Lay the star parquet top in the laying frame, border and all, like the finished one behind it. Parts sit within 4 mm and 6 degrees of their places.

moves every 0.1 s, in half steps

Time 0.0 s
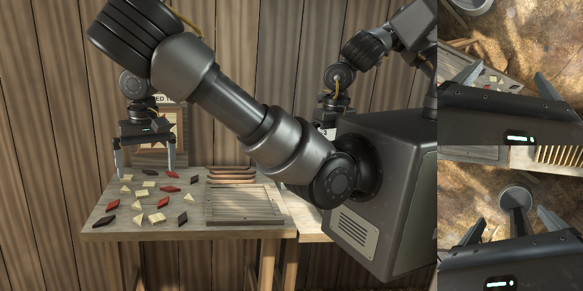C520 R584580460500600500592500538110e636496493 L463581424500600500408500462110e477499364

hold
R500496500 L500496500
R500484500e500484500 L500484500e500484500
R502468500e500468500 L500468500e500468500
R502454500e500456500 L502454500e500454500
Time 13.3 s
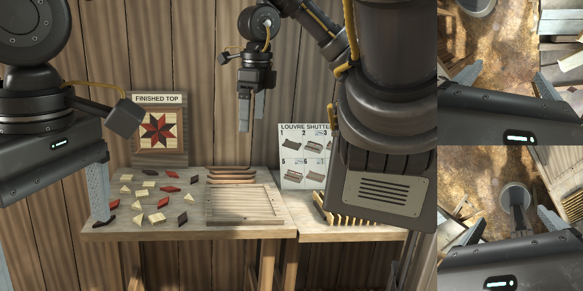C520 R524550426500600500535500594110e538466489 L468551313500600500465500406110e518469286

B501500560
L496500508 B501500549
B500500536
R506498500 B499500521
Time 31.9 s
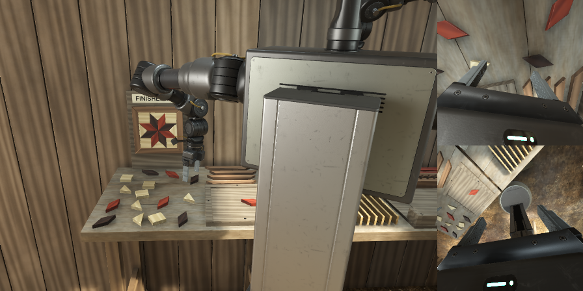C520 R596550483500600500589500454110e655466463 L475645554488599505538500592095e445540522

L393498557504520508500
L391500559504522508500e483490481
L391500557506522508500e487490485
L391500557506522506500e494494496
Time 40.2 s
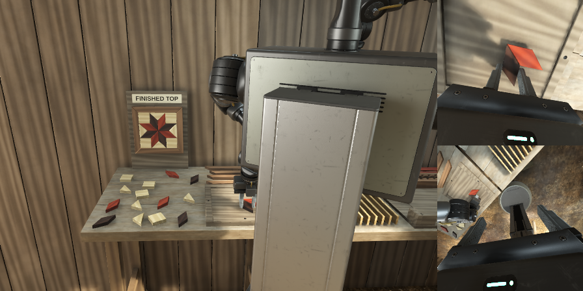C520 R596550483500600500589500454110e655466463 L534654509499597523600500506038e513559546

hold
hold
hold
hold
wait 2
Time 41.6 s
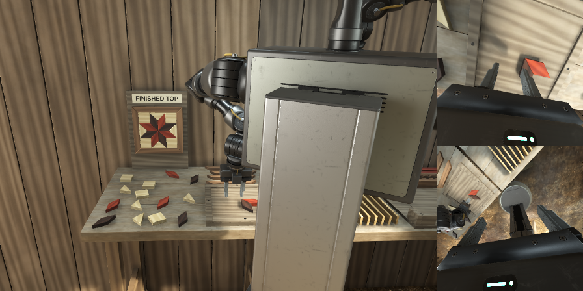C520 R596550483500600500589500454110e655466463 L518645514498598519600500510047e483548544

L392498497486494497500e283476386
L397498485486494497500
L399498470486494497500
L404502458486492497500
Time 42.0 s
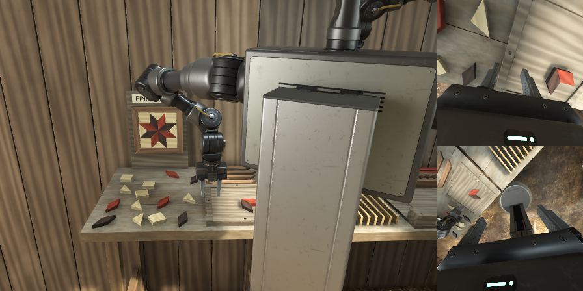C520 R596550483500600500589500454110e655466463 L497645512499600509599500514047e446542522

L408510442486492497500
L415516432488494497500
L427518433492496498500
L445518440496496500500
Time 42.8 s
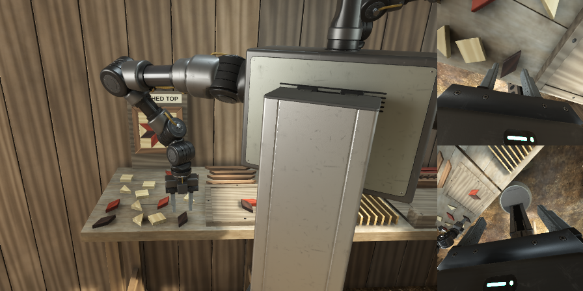C520 R596550483500600500589500454110e655466463 L475650494500600500598500520047e429535501

hold
hold
hold
hold
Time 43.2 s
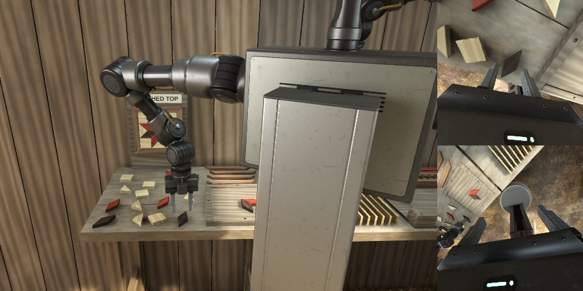C520 R596550483500600500589500454110e655466463 L474651494500600500598500520047e429535501

hold
L502512500
L502524500
L502534500498498500500
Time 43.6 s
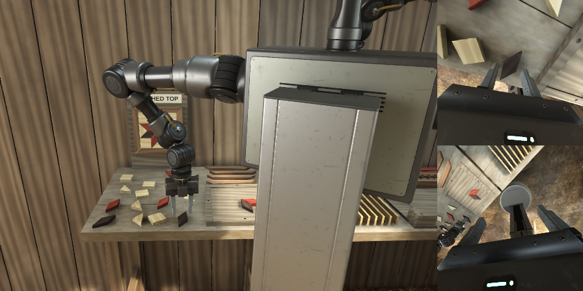C520 R596550483500600500589500454110e655466463 L475654494500600500598500520047e430536502

L502536500
L500528500e510520510
L500518500
hold
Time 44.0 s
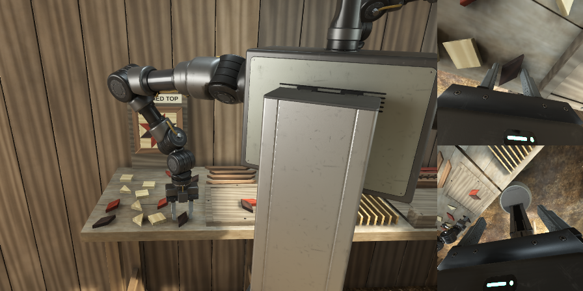C520 R596550483500600500589500454110e655466463 L475659494500600499598500521047e433540505

hold
hold
L500500500500500500460
L500500500500500500460
L500500500500500500460
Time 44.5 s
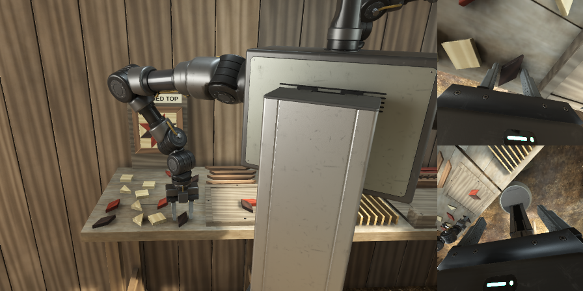C520 R596550483500600500589500454110e655466463 L475659494500600499598500521044e433541506

L500500498500500500460
L500500500500500500490
L500500500500500500490
L500500500500500500490
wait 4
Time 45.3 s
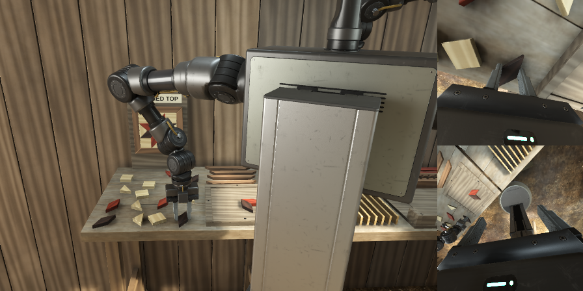C520 R596550483500600500589500454110e655466463 L475659494500600499598500521034e433541506

L500486500
L502472500500502500500
L510466504502504500500
L522468511500508500500
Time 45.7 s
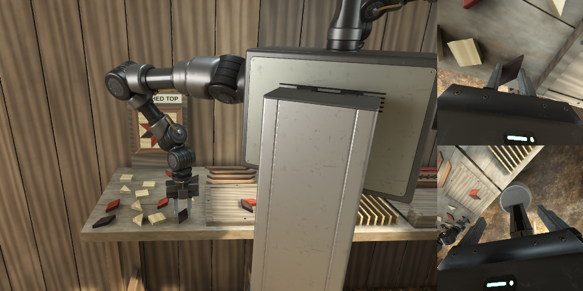C520 R596550483500600500589500454110e655466463 L475655495500600500598500519034e431538504

L547472524500518500500
L570474537500528500500
L586478548500536500500
L592478552500538500500
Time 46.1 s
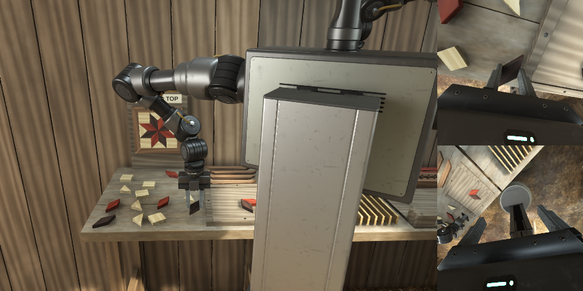C520 R596550483500600500589500454110e655466463 L488649501501600500600499502034e437542511

L594480550500538500500
L596482550500538500500
L596486550500538502500e598524588
L594488550500538502500e605514583
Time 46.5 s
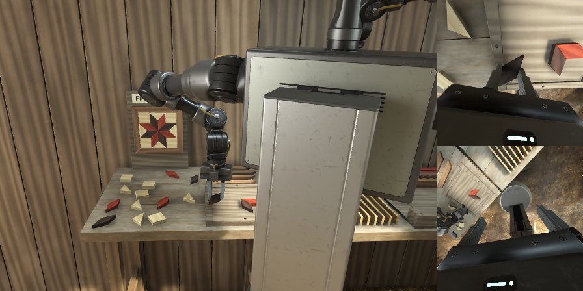C520 R596550483500600500589500454110e655466463 L507646511501600499597499476034e454549528

L594490550500540500500
L594494550500540500500
L594500550502538500500
L592506548502536500500
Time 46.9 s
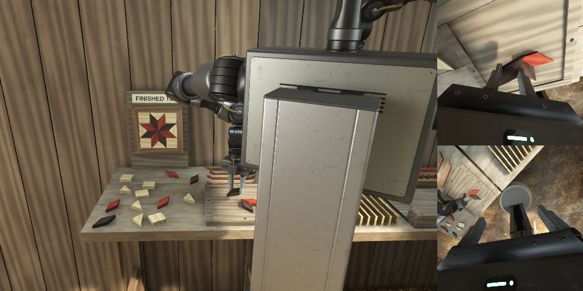C520 R596550483500600500589500454110e655466463 L526645521500600500587500450034e474550540

L580510542500532500500
L565512533500526500500
L541510522500516498500
L520506511500508498500
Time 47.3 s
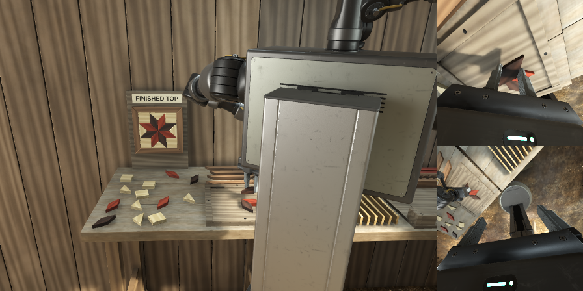C520 R596550483500600500589500454110e655466463 L540647528500600499576500435034e487552544

L506504502
hold
hold
hold
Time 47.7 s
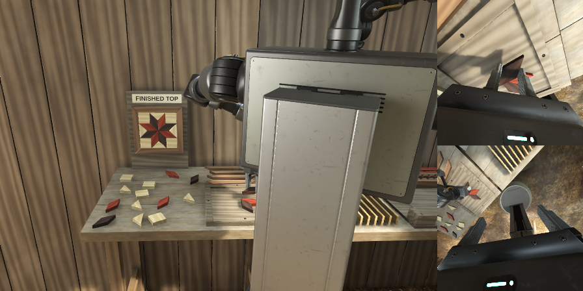C520 R596550483500600500589500454110e655466463 L540647528501600499575499434034e487553544

hold
hold
hold
L498510500500502502500
L498522502
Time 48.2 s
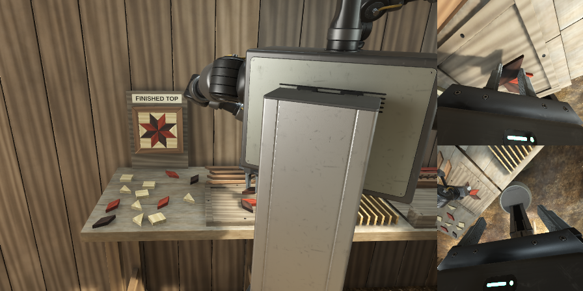C520 R596550483500600500589500454110e655466463 L540648528500600499575500434034e488553544

L498532502
L500532500
L498524496e504510498
L498512496
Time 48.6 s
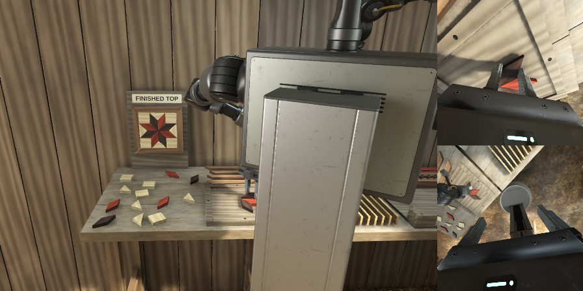C520 R596550483500600500589500454110e655466463 L540654528499600499575500434034e488556544

L500504496
L500502496500500500510
L500502498500500500509
hold
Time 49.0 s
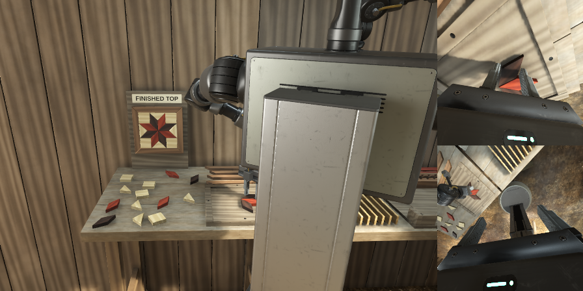C520 R596550483500600500589500454110e655466463 L540655528500600499575500434044e488557544

hold
hold
hold
L500486500
L498474500
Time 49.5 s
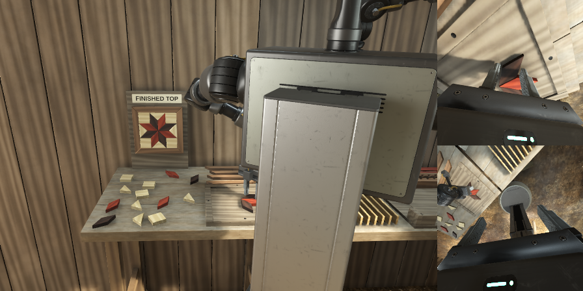C520 R596550483500600500589500454110e655466463 L540653528500600499575500434043e488556544

L490462500
L474462497500500500504
L446466494
L420476491
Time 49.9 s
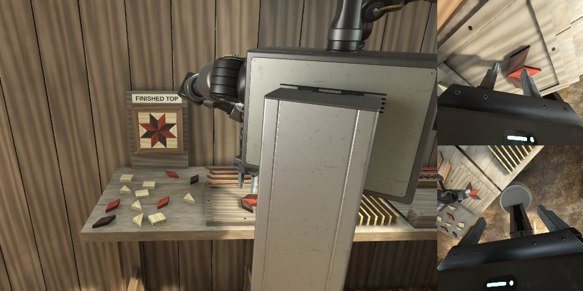C520 R596550483500600500589500454110e655466463 L533646527500600500575500434047e482551543

L398486488500502500500
L390494487
L386498487
L388498487
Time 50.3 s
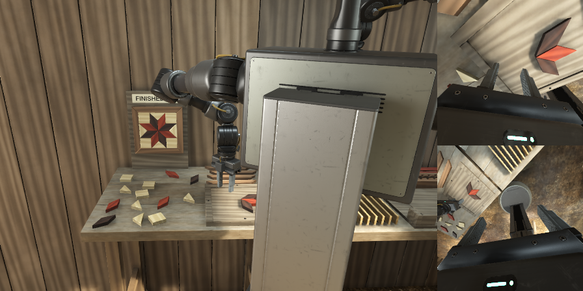C520 R596550483500600500589500454110e655466463 L511645525500600500574500433047e460547533

L388500487
L388500487500502500500
L390500487
L388500489
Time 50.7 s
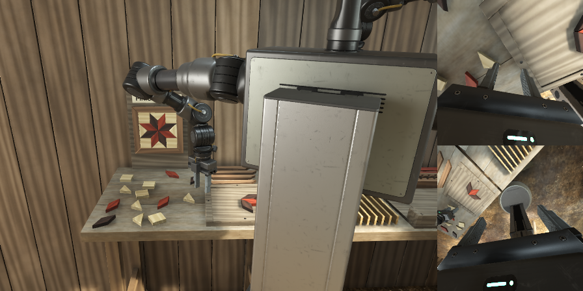C520 R596550483500600500589500454110e655466463 L488645523500600500574500432047e441540517

L390502487
L390504487
L392508487500502500500
L394514489
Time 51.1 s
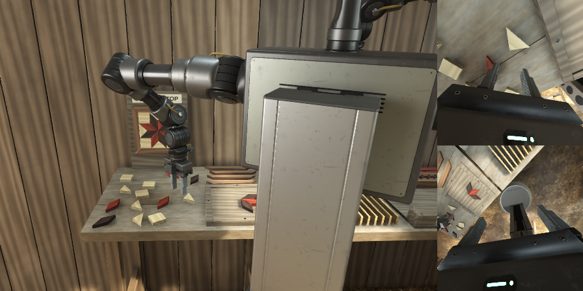C520 R596550483500600500589500454110e655466463 L466646521500600500573500432047e429533501

L408518490
L426520493
L452518494
L476512499
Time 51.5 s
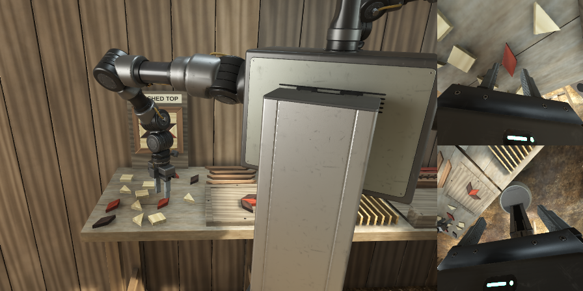C520 R596550483500600500589500454110e655466463 L452650520500600500573500432047e426529495

hold
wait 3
L500500500
hold
hold
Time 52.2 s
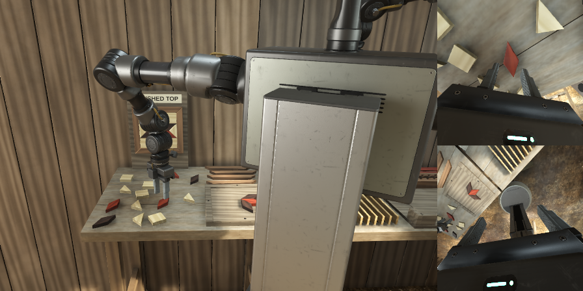C520 R596550483500600500589500454110e655466463 L452651520500600500573500432047e426529495

L500510498
L500524498
L502534500
L502536500
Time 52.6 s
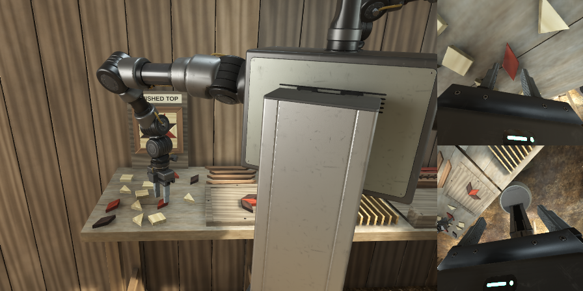C520 R596550483500600500589500454110e655466463 L452655520500600500573500432047e428532498

L500528500
L500518500
L500508500
hold
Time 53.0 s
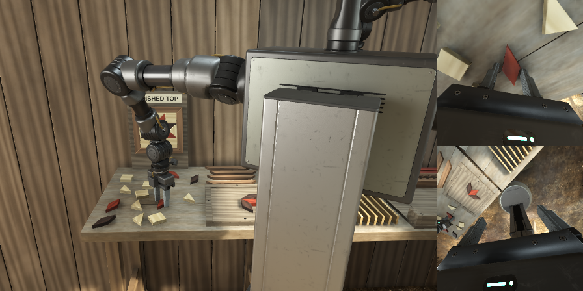C520 R596550483500600500589500454110e655466463 L452659520500600500573500432047e429534501

hold
L500500500500500500460
L500500500500500500460
L500500498500500500460
L500498498500500500460
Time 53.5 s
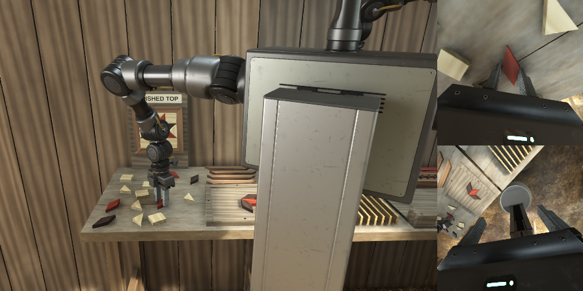C520 R596550483500600500589500454110e655466463 L452659520500600500573500432034e429534501

L500498498500500500490
L500500500502500500490
L502500500502500500490
hold
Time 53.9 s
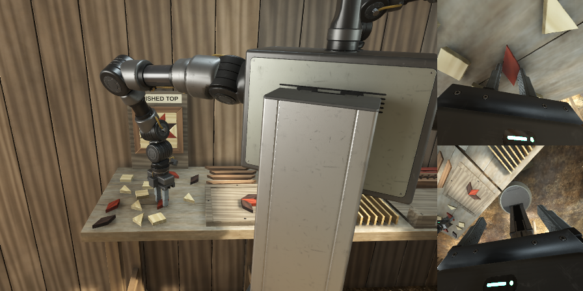C520 R596550483500600500589500454110e655466463 L452659519500600500573500432034e429534501

hold
hold
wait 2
L500486500
L502472500
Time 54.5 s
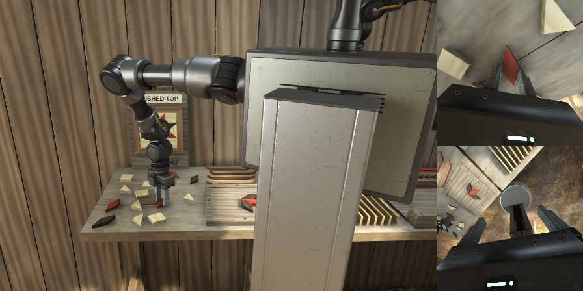C520 R596550483500600500589500454110e655466463 L452657520500600501573500432034e429533500

L510466498
L524468495
L550472492
L574474491
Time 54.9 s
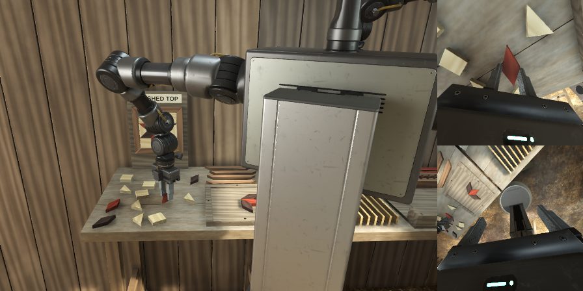C520 R596550482500600500589500454110e655466463 L459651518500600501573501432034e428531498

L593478488498500500500
L601478486
L605482487500498500500
L605484487500498500500e543534566
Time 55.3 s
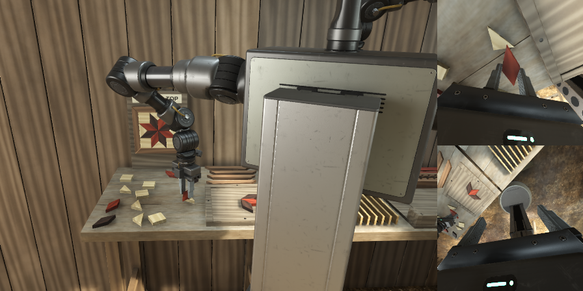C520 R596550483500600500589500454110e655466463 L479647516500600501574500432034e432535505

L603486486e559532579
L603486486e568532585
L603490484e578540585
L603494484500498500500
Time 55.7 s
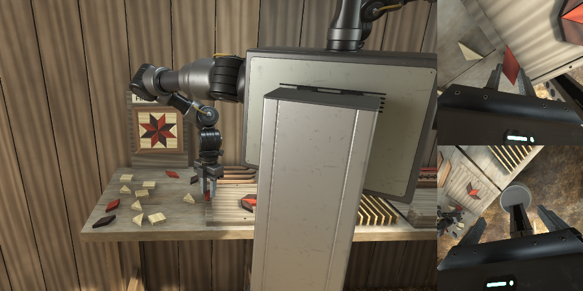C520 R596550483500600500589500454110e655466463 L500645512500600501574500432034e445542521

L605500487
L599506486
L587510488
L569512489
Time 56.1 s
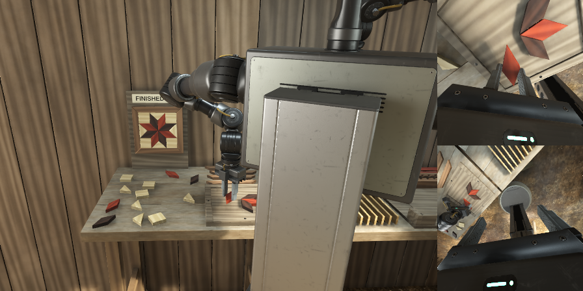C520 R596550483500600500589500454110e655466463 L519646510500600501574500433034e467551536

L544510494
L524508495500498500500
hold
hold
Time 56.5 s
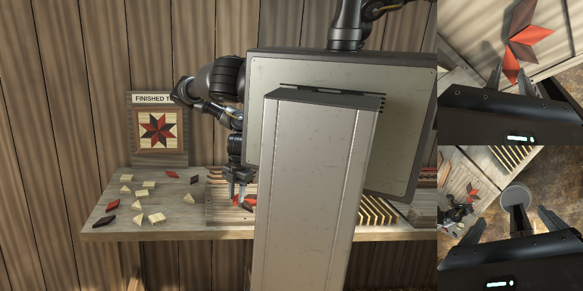C520 R596550483500600500589500454110e655466463 L523647509500600501575501434034e476555540

hold
hold
hold
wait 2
L500512502
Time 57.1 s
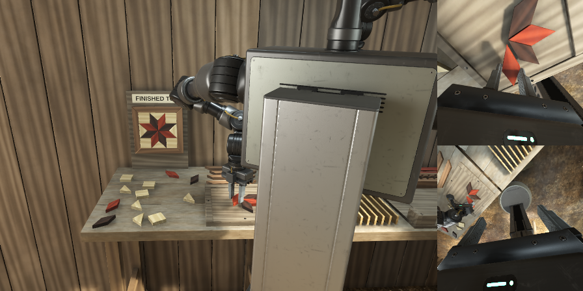C520 R596550483500600500589500454110e655466463 L523648509500600501575500434034e476554540

L500524502498500500500
L500534502
L502532500e502514496
L504524500
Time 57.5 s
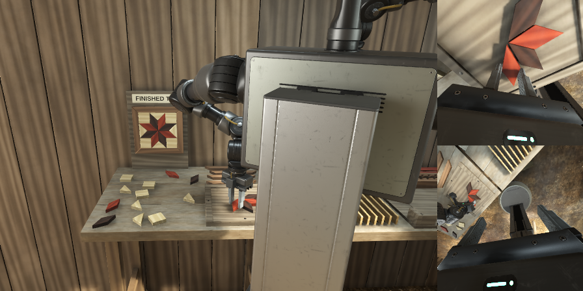C520 R596550483500600500589500454110e655466463 L523654509500600500575500434034e475558538

L504512500
L504506502
L502502502500500500510
L502500500500500500509
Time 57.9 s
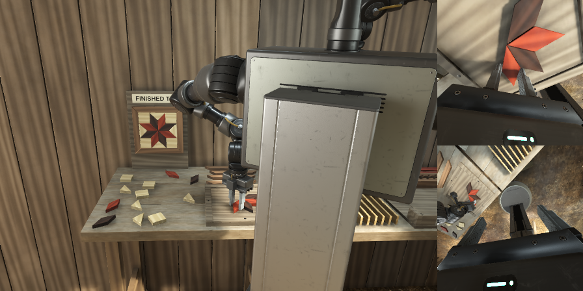C520 R596550483500600500589500454110e655466463 L524655510500600500575500434034e476558538

hold
hold
L500500500
hold
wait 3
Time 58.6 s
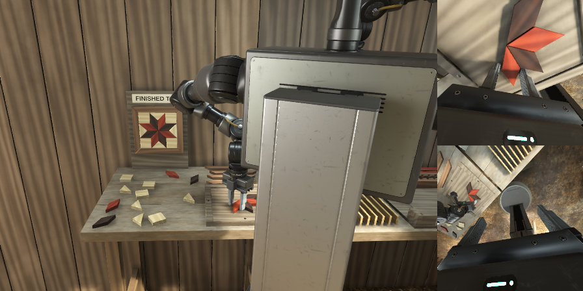C520 R596550483500600500589500454110e655466463 L524655510500600500575500434043e476558538

L500486500
L498474500
L488464499500498500500
L474462501500494500504
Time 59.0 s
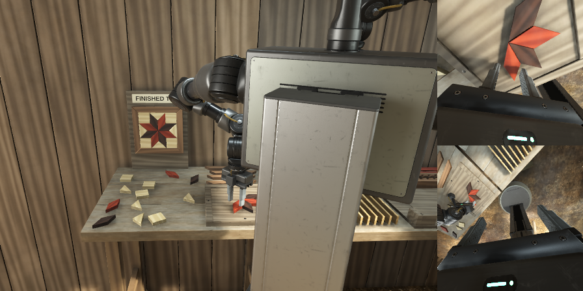C520 R596550483500600500589500454110e655466463 L522650510500600500575500434043e475556539

L442466501500488500500
L414474502500482500500
L392484501500480500500
L384492503500478500500
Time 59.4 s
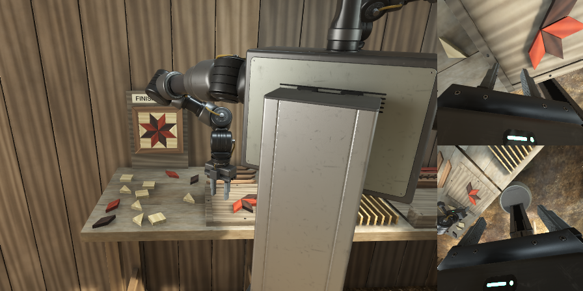C520 R596550483500600500589500454110e655466463 L505645510500600500583500444047e456548530

L380498503500476500500
L380500503500476500500
L382500503500476500500
L382498503500476500500
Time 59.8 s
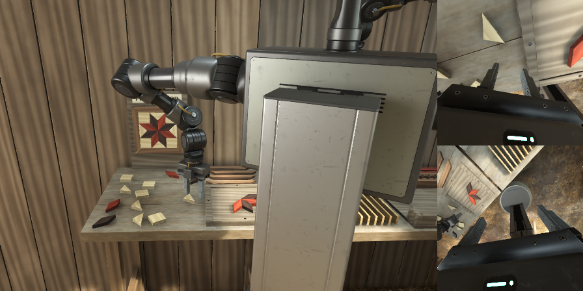C520 R596550483500600500589500454110e655466463 L481645511500600499591500459047e434537509

L380498503500476500500
L382500505502476500500
L382500503500476500500e467462427
L382500503500476500500e473472433
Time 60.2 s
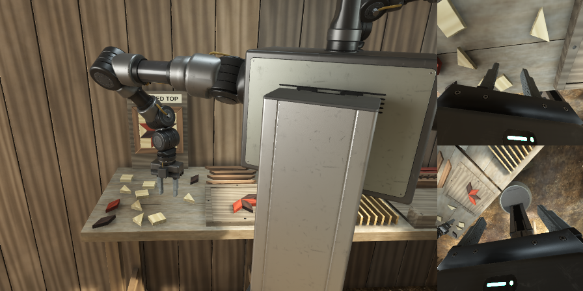C520 R596550483500600500589500454110e655466463 L457645512500600499597500474047e425528492

L382500503500476500500
L382500503500478502500
L382502503500478502500
L384502505502476502500
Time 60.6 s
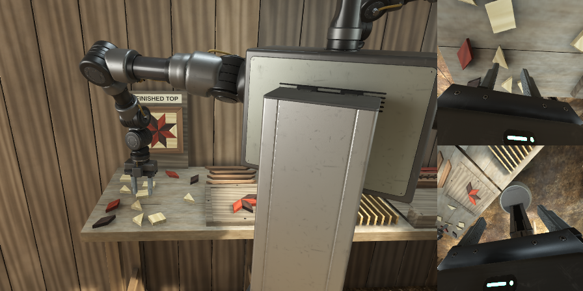C520 R596550483500600500589500454110e655466463 L433645513500600499600500490047e422523483

L384508505502476500500e497502488
L386514503500478500500e500512502
L402518504500480500500e502518510
L422520503500484502500
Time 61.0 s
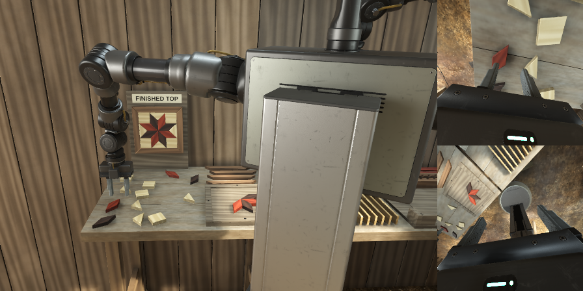C520 R596550483500600500589500454110e655466463 L411648514500600499600500505047e422525483

L450516502500490502500
L474512501
hold
hold
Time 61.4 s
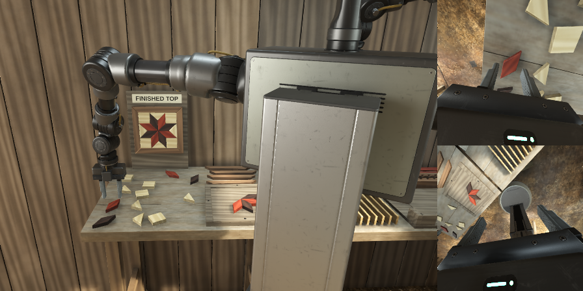C520 R596550483500600500589500454110e655466463 L406650515500600499600500508047e423527486

hold
L500500500500498500500
hold
L500500500
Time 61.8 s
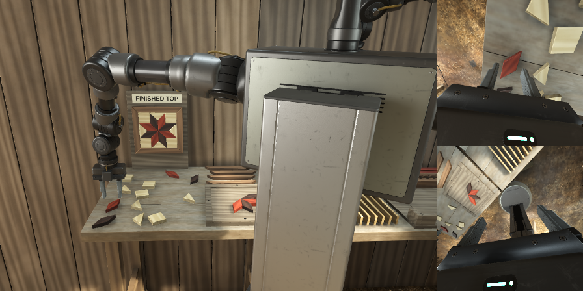C520 R596550483500600500589500454110e655466463 L406651515500600499600500509047e423527486

hold
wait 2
L500510498
L502522498502500500500
L502532500502502500500e511512534
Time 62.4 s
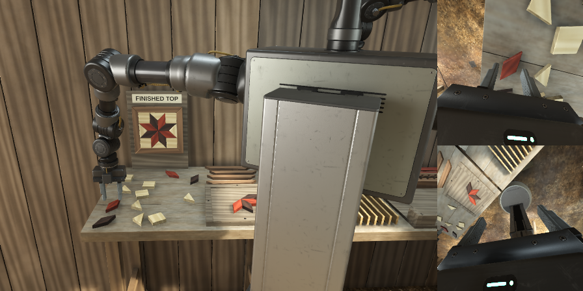C520 R596550483500600500589500454110e655466463 L406653515500600500600500509047e423528487

L502536498e516516543
L502530498e514516537
L500518500e509512522
L500508500
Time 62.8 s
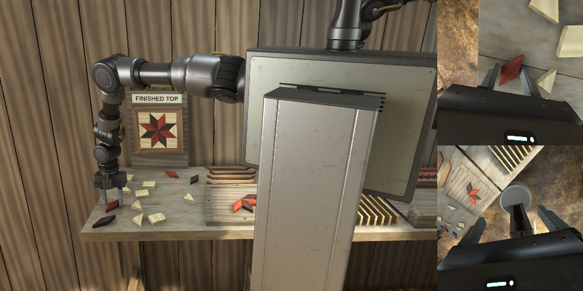C520 R596550483500600500589500454110e655466463 L406659515500600500600500508047e426531494

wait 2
L500498498500500500460
L500498500500500500460
L500500500500500500460
L500500500
